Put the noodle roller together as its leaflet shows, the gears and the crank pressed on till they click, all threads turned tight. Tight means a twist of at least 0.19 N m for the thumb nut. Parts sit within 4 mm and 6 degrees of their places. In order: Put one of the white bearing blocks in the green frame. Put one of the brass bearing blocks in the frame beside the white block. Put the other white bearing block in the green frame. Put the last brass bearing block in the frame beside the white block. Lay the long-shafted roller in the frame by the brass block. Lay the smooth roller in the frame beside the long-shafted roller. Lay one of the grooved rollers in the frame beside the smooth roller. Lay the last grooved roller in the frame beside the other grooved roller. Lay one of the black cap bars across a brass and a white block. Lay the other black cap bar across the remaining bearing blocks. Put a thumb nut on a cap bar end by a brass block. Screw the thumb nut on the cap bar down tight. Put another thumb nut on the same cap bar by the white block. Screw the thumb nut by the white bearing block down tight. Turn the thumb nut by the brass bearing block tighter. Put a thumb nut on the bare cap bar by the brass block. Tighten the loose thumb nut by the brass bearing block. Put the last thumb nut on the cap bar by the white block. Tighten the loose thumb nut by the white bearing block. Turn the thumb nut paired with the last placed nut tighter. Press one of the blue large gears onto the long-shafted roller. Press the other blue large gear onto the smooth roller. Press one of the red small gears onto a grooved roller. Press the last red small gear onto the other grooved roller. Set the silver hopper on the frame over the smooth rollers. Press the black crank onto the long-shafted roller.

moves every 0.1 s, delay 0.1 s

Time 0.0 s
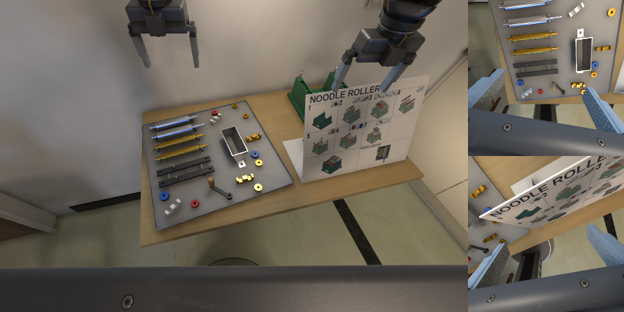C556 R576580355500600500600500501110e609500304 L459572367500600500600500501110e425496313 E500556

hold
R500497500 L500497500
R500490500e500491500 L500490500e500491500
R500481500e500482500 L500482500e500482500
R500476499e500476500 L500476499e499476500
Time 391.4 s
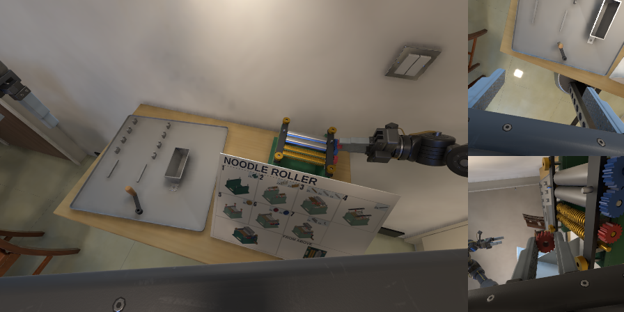C556 R580621341406521527523597504023e654563268 L394574319500600500599500489110e362498267 E497556

R530535486497500518500
R515545491498500510500
R506546495499500505500
R499535497500501503500 L500500500
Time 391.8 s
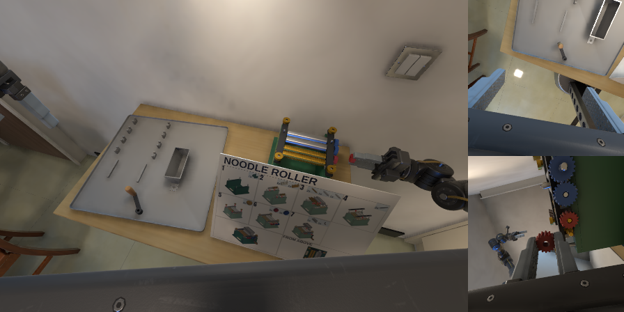C556 R591634336404502528502600500023e651578268 L394574319500600500599500489110e362498266 E497556

R494520500 L499500499
R494509501
hold
hold
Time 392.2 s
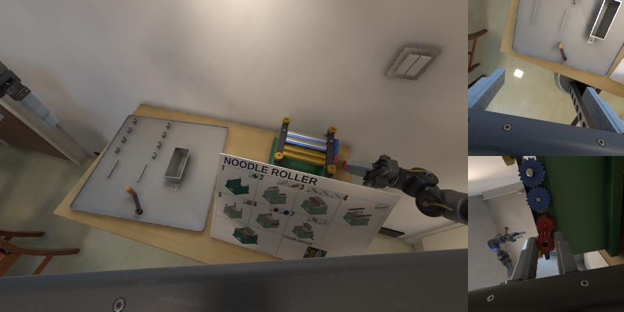C556 R589641337404499529499600500023e647588269 L394574319500600500599500489110e362499267 E497556

hold
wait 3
R501500499 L500500500
hold
hold
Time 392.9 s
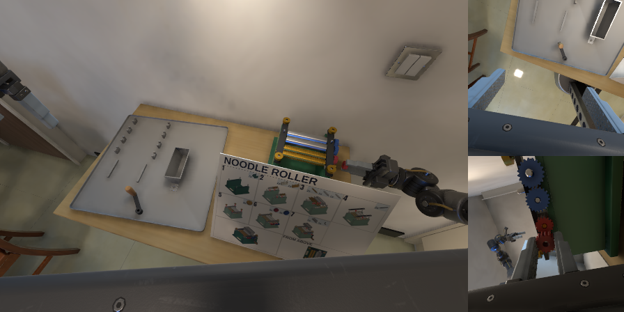C556 R589641337404500529500600500023e647588269 L394574319500600500599500489110e362499266 E497556

hold
R499500499
R497500498e502498496
R495499498e502497496
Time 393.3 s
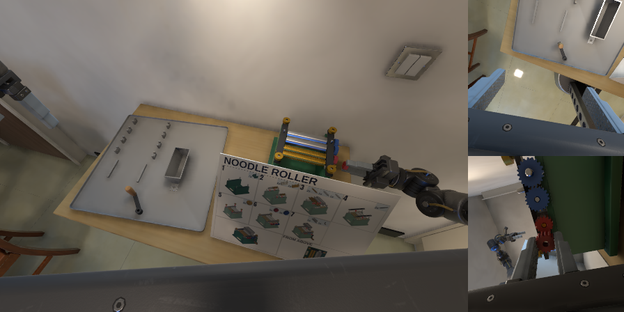C556 R589641336404500529500600500023e647588269 L394574319500600500599500489110e362498266 E497556

R495499497e502497497
R495500497e502496499
R494500497e502497498
R494499498499499500500e501498499
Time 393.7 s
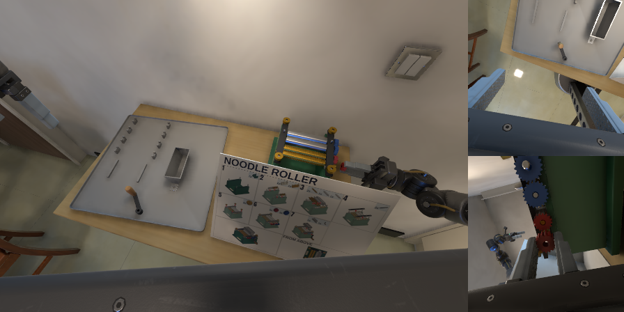C556 R587641335404500529500600500023e647587268 L394574319500600500599500489110e362499267 E497556

R495500497
R495500498
R495500499
R495500501
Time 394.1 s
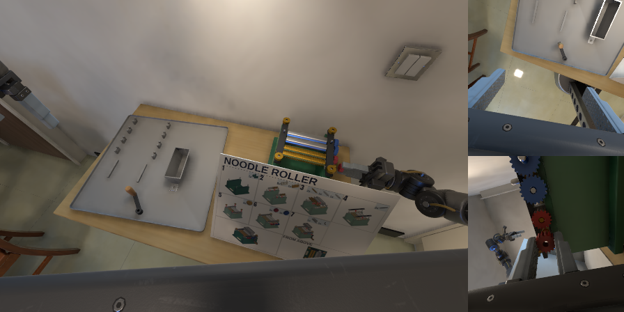C556 R585641334404500528500600499023e648587267 L394575319500600500599500489110e362499267 E497556

hold
R497500501
hold
R497500501
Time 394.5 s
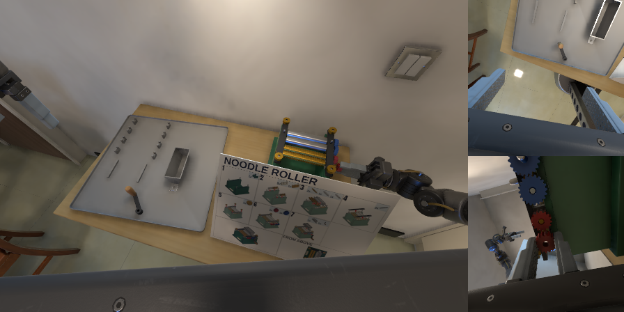C556 R584641335404500528500600499023e648587268 L394575319500600500599500489110e362499266 E497556

R496500501
R494500501
R494500501
R495500501
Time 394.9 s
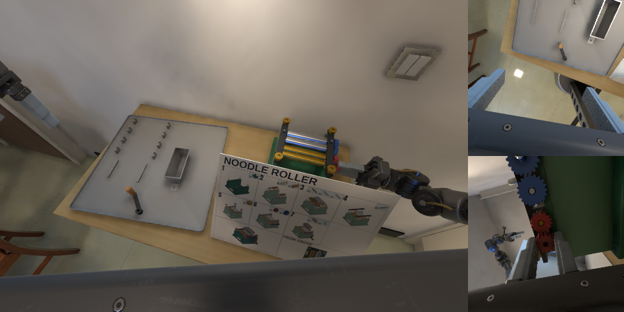C556 R582641335404500528500600499023e647587268 L394575319500600500599500489110e362499266 E497556

hold
R499499500
hold
hold
hold
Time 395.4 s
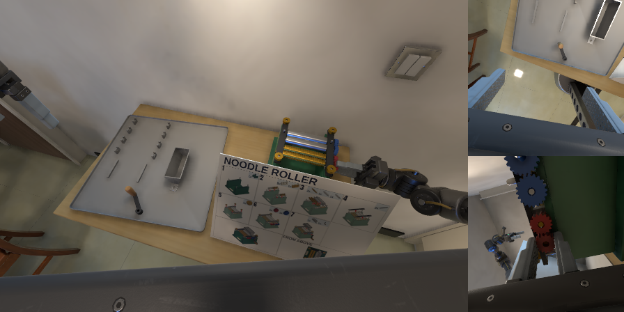C556 R581641335404500528500600499023e647587269 L394575319500600500599500489110e362499266 E497556

R498500500
R497500501
R495500501
R495500501
R495500501
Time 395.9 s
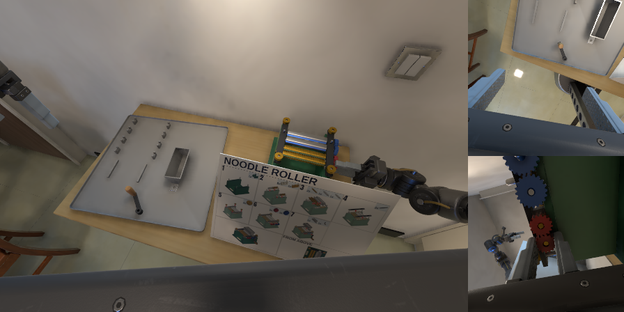C556 R580641336404500528500600499023e647587269 L394575319500600500599500489110e362499266 E497556

R493500502
R492500502
R490500502
hold
